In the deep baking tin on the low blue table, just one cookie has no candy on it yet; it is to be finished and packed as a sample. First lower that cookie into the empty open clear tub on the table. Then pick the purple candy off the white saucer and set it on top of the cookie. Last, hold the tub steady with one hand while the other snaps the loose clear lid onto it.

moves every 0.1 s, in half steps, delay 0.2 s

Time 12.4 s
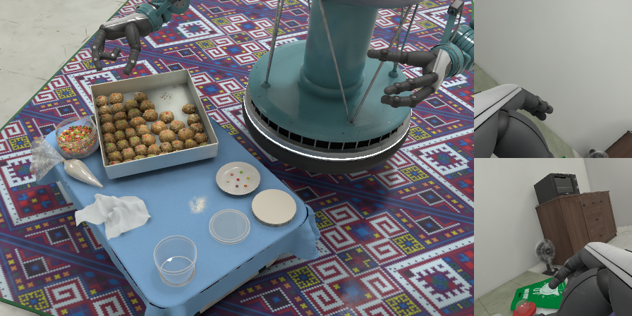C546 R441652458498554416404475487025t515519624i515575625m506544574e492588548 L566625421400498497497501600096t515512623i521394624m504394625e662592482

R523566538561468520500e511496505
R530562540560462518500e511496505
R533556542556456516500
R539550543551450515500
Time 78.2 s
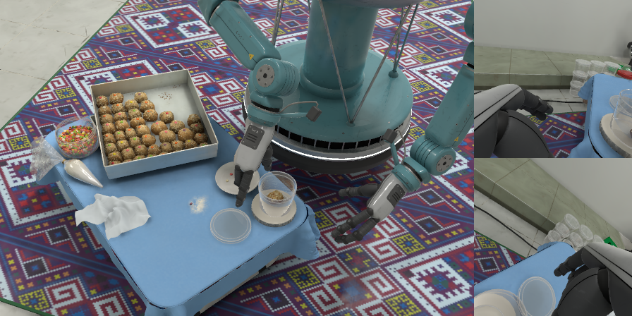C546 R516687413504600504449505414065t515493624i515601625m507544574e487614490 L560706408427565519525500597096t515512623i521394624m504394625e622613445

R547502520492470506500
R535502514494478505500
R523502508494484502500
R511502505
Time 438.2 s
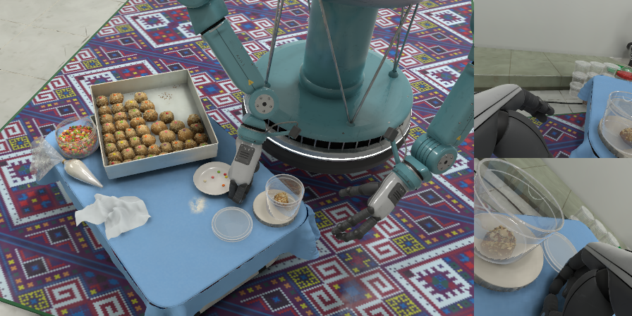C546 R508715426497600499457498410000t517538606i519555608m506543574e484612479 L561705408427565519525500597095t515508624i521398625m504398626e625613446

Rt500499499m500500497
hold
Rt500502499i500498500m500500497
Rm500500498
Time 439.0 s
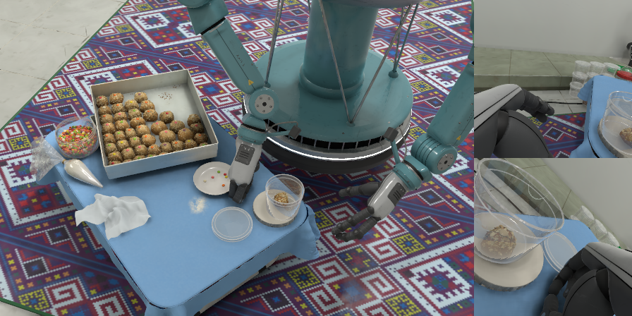C546 R508715427497600499457498410000t517537606i519554607m506543570e484612479 L560705408427565519525500597095t515508624i521398625m504398626e625613446

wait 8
R501502502
R501500502
R501498502
R500496500
R499492498
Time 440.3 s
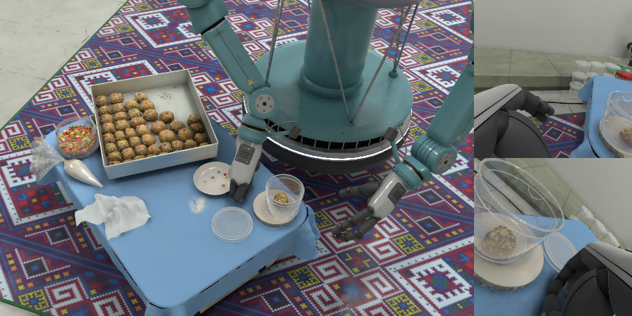C546 R508715427497600499457498410000t517537606i519553608m506543570e484612480 L560705408427565519525500597095t515508624i521398625m504398626e625613446

R499488498
R500486500
R500486500
R498488501
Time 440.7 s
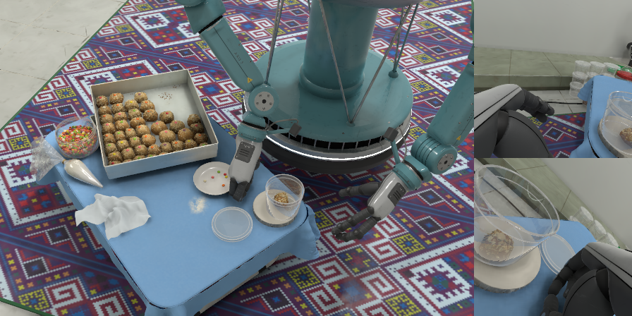C546 R508713427497600499457498410000t517537606i519553608m506543570e482612480 L560705408427565519525500597095t515508624i521398625m504398626e625613446

R500490500
hold
R500498500t501501500
hold
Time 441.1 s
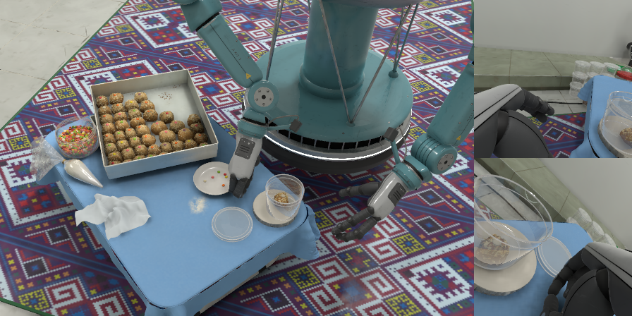C546 R508711427497600499457498410000t517537606i519553608m506543570e480611481 L561705408427565519525500597095t515508624i521398625m504398626e625613446

hold
hold
R500498500500498500500
R500496500500496500500
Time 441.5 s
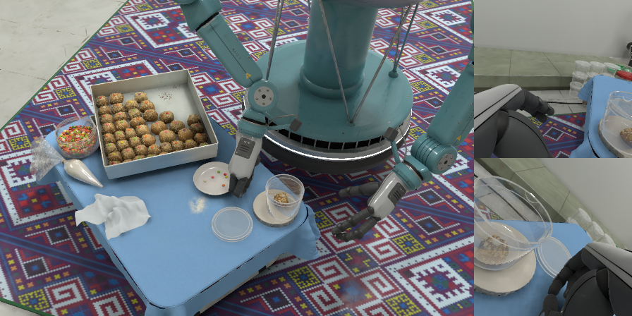C546 R508711427497600499457498410000t518537606i519553608m506543570e480611481 L560705408427565519525500597095t515508624i521398625m504398626e625613446

R500494500500496500500e488496494
R502492499500494500500
R502490499500492500500
R500488500502490499500
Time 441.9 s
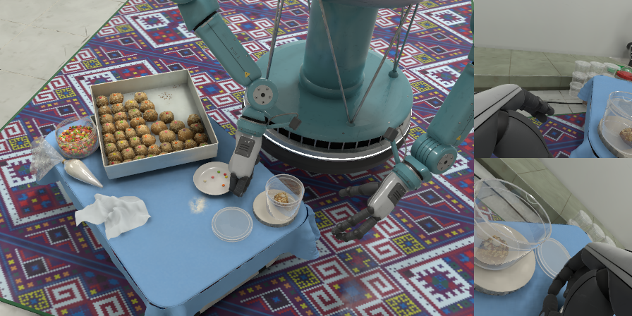C546 R508709427497600499460498408000t518537606i519553608m506543570e478611481 L560705408427565519525500597095t515508624i521398625m504398626e625613446

R498486501502488499500
R500484500500486500500
R500482497500484500500
R500480497500482500500
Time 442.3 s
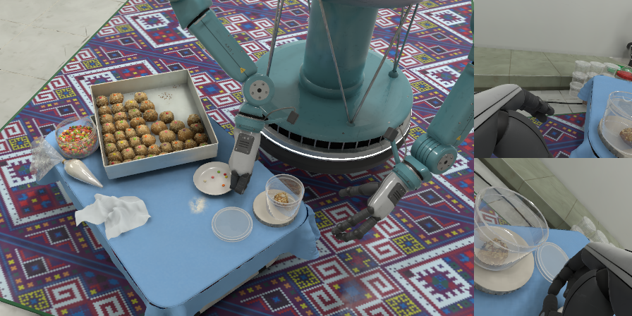C546 R508707427497600499468498405000t518537606i519553608m506543570e473609481 L560705408427565519525500597095t515508624i521398625m504398626e625613446

R500478500502482499500
R501478502502480499500
R502478499502480499500
R500478500500478500500
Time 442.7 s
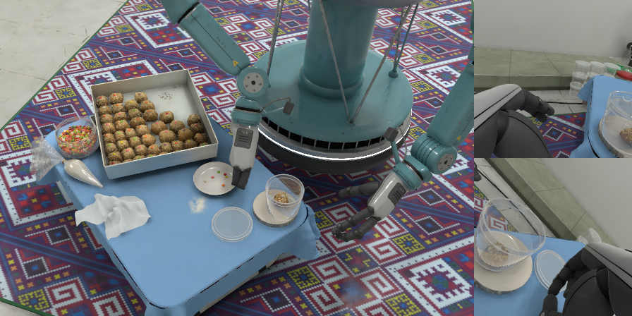C546 R509702427498600500481499402000t518537606i519553608m506543570e467607481 L561705408427565519525500597095t515508624i521398625m504398626e625613446

R501480502500476500500
R502480499502472499500
R502482499502470499500e470480482
R503484500500470500500e471480481
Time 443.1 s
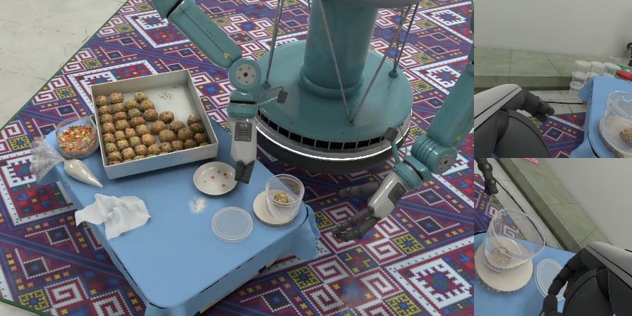C546 R509697426498600500499500400000t518537606i519553608m506543570e461603480 L561705408427565519525500597095t515508624i521398625m504398626e625613446

R504484499500468500500
R504486499500468500500
R506486495500468500500
R509486496500468500500
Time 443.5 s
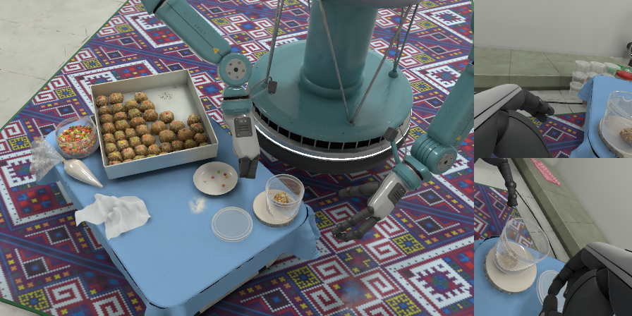C546 R510694426498600499522500403000t518537606i519553608m506543570e455599477 L560705408427565519525500597095t515508624i521398625m504398626e625613446

R511488495500466500500
R515488494502468499500
R517488490502470499500
R522486489500470500500
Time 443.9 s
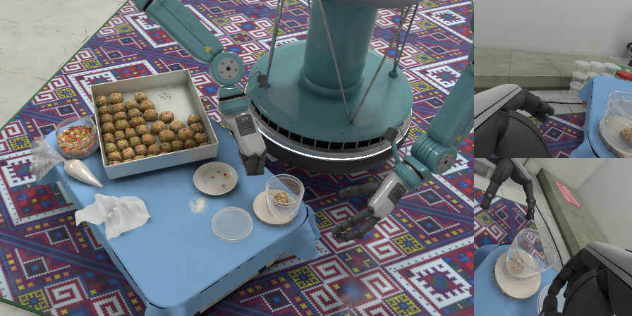C546 R512691425498600499545500411000t518537606i519553608m506543570e452596472 L561705408427565519525500597095t515508624i521398625m504398626e625613446

R523488488500472500500
R523490488500476500500
R521492487500478500500
R521496487500478500500
